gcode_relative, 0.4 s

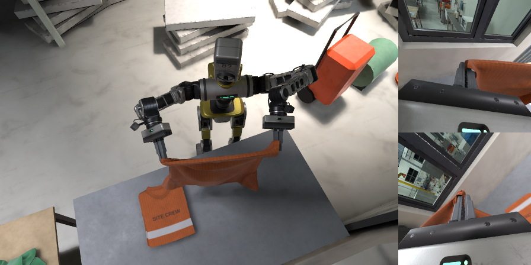R 558 -314 1523, 92 20 -35, -4 -82 -58, 4. L 557 121 1522, 93 -13 -34, -14 -99 0, 3. Base. Camera 929 -171 2430, -45 0 -89, 7 100 -4

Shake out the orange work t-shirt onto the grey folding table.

T1 G91 G1 X0.0 Y0.0 Z0.0 A0.0 B0.0 C0.0 S0.0
T2 G91 G1 X0.0 Y0.0 Z0.0 A0.0 B0.0 C0.0 S0.0
M100 (base) 0.0 0.0 11.8
